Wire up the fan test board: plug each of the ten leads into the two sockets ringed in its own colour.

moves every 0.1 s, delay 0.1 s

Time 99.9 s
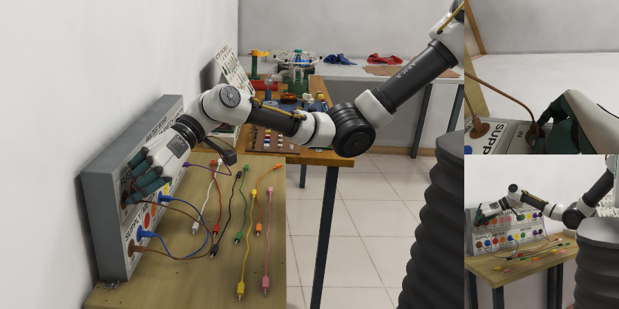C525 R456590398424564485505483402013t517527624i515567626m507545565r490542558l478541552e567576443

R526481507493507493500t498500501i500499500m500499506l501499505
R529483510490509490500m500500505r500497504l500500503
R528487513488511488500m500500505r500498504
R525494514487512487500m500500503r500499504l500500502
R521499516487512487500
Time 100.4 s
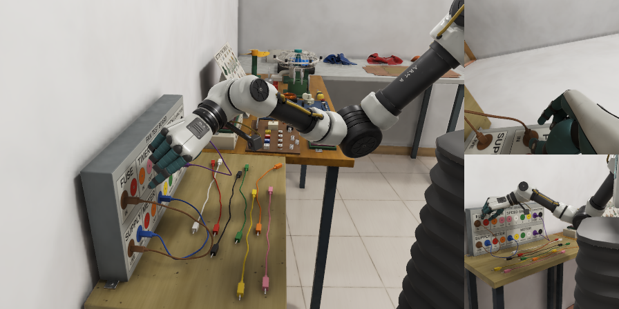C525 R469585403433573485487468406013t516527625i515567626m507544573r490540564l478539557e575580453

R518502518487512487500m499500501l501500502
R517505519487512486500r500500501
R516507521487513486500m500500501
R515509521487513486500l500500501
R513510522487513487500
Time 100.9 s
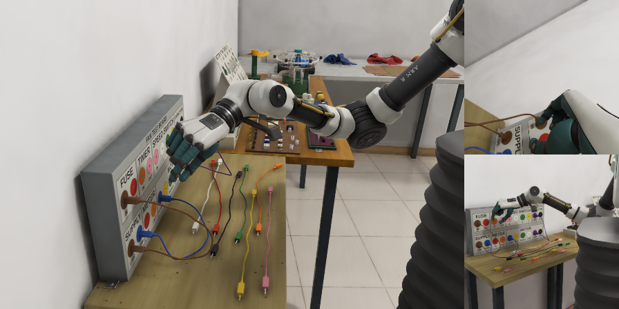C525 R477588412446582481460455420013t516527625i515566626m506543574r490540566l479539559e583580467

R512511522487512487500
R512513522487512486500
R512514521487512486500
R512515521487513486500
R511516521488513487500
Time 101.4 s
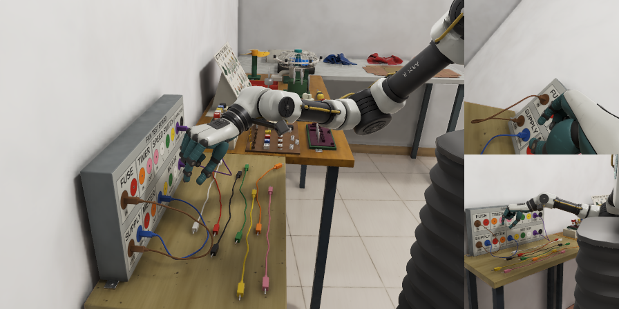C525 R483595422460587471436451441013t516527625i515566626m506543574r490540566l478539560e590576479

R511516521488512487500
R511516521487512487500
R511516521487513486500
R510517521487513486500
R510517521488513486500
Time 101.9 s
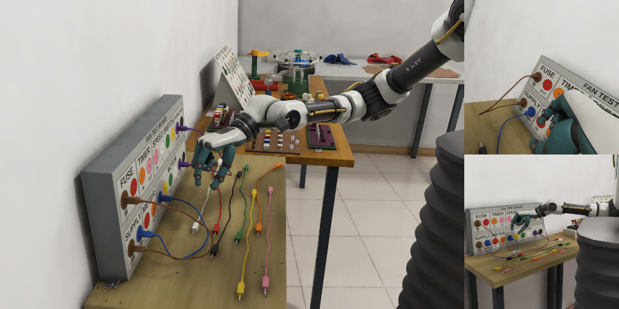C525 R488603432472587460416458466013t516527625i515566626m506543574r490540566l478539560e597571489

R510518520488513487500
R510517518488513487500
R510518517487513487500
R510518516487512487500
R510518515487512486500
